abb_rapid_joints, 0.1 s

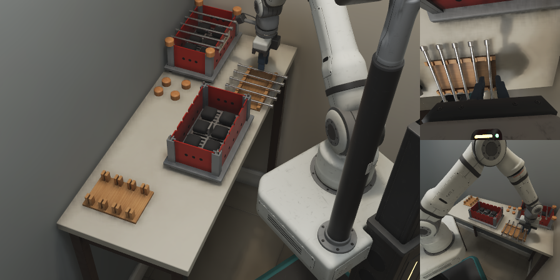R joints 17 43 102 0 34 -49, 579 -162 54, 0 0 -100, 53 -85 0, 24. Torso joints 545. Base. Camera -520 819 1271, 56 -39 -73, -57 -82 0
MoveAbsJ [17.3,43.2,102.2,0.1,34.5,-49.4], vmax, fine, tool0;
g_MoveTo 23.7;
Set_torso [545.0];
Set_base [0.0,0.0,0.0];

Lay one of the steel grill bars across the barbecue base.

MoveAbsJ [17.2,44.7,101.9,0.1,33.3,-49.3], vmax, fine, tool0;
Set_base [-0.2,0.0,0.0];
